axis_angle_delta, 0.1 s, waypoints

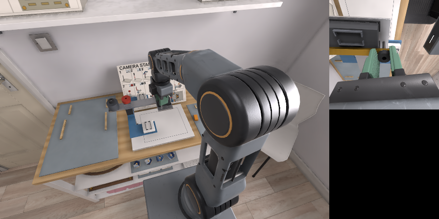R 432 48 295, -1 0 -100, -97 -22 1, 23. Base. Head -15 50. Camera 14 147 737, 62 -17 -77, -26 -97 0

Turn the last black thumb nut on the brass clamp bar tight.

position: 0.0 0.0 0.0; rotation: -0.01 -0.01 -1.00 27.5; gripper: 1.4
base: 0.0 0.0 0.0
head: 0.9 0.0
